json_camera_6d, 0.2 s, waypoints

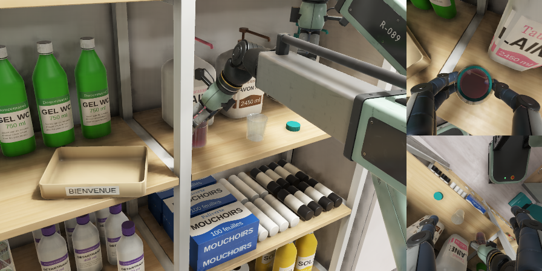R 233 -157 880, -4 89 46, -23 44 -86, 126, tips 0 -75 146, 12 74 147, -12 74 147. L -16 -32 986, -47 57 67, 60 -36 72, 52, tips 0 35 145, 12 -33 146, -12 -35 146. Camera 507, 4 -88 -47
{"right": {"position": [0.233, -0.157, 0.880], "rotation": [0.972, 0.140, -0.191, -0.234, 0.444, -0.865], "gripper": 0.126, "thumb": [0.000, -0.075, 0.146], "index": [0.012, 0.074, 0.147], "middle": [-0.012, 0.074, 0.147]}, "left": {"position": [-0.016, -0.032, 0.986], "rotation": [-0.650, -0.741, 0.171, 0.595, -0.356, 0.720], "gripper": 0.052, "thumb": [0.000, 0.035, 0.145], "index": [0.012, -0.033, 0.146], "middle": [-0.012, -0.035, 0.146]}}

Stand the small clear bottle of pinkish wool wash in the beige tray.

{"right": {"position": [0.233, -0.157, 0.880], "rotation": [0.971, 0.140, -0.192, -0.235, 0.445, -0.864], "gripper": 0.126, "thumb": [0.000, -0.075, 0.146], "index": [0.012, 0.074, 0.147], "middle": [-0.012, 0.074, 0.147]}, "left": {"position": [0.004, -0.025, 0.964], "rotation": [-0.638, -0.748, 0.185, 0.613, -0.348, 0.709], "gripper": 0.037, "thumb": [0.000, 0.019, 0.141], "index": [0.012, -0.022, 0.144], "middle": [-0.012, -0.021, 0.144]}}
